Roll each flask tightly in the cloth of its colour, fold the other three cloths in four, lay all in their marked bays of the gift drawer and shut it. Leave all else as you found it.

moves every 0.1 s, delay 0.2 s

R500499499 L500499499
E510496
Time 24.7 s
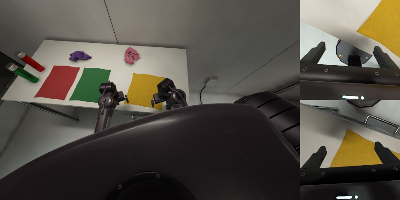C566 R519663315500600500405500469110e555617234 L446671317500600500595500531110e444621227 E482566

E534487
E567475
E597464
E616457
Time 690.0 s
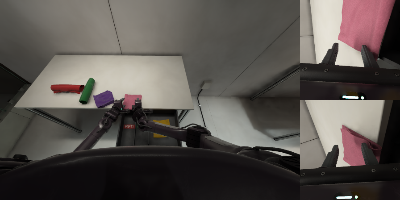C558 R476681358488557582500582443051e552615272 L447681358513556582500582443051e413617233 E500558

hold
R502500497500500500500 L501497499500500501500
R502495496501500500500 L501492498501500501500
R502489492503500500500 L501486495503500500500
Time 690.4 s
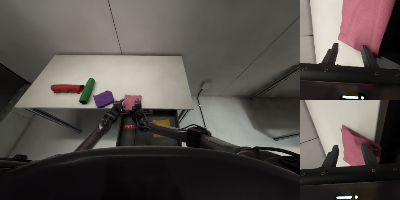C558 R476681357488556582500582443052e552615272 L447681357513557582500582443052e413616232 E500558

R502484487504500500500 L501483489504500500500
R502487480 L502486481
R501493476 L501493476
R501499475 L500499474
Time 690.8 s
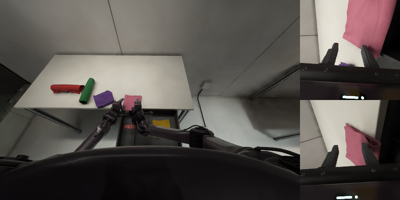C558 R477676351488553584500584446052e556615270 L448675352513553584500584446052e410614226 E500558

R500503476 L501503475
R500510481 L501511481
R501517486 L501517487
R501515492 L501515492
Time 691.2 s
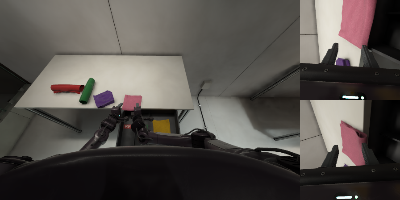C558 R476678342488553584500584446052e557617268 L447677342513553584500584446052e408612220 E500558

R501510495 L501510495
hold
R501501498
hold
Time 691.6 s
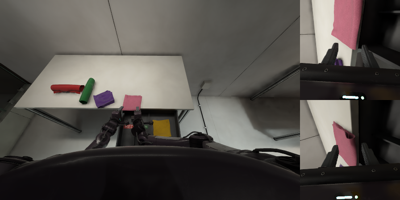C558 R477683339488553584500584446052e555618265 L447682340513553584500584446052e409612219 E500558

hold
R501501500 L501502499
R501505500 L501506500
R501510501 L502511501
R500512503501499501500 L502514502501500500500
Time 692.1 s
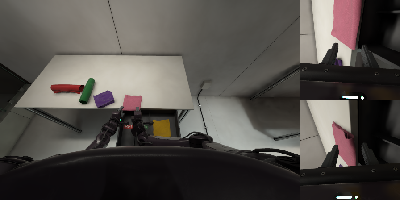C558 R477683340489553584500584446052e554618265 L447683340513553584500584446052e410613220 E500558

R500512507 L501513506
R501510511 L501511510
R501505514 L501507513
R501502515 L500502514
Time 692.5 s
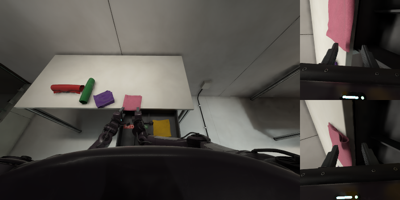C558 R476689342488552584500585447052e551618265 L448689343513552584500585447052e413615224 E500558

R501500512 L501499512
R501499507 L501499507
L501499502
hold
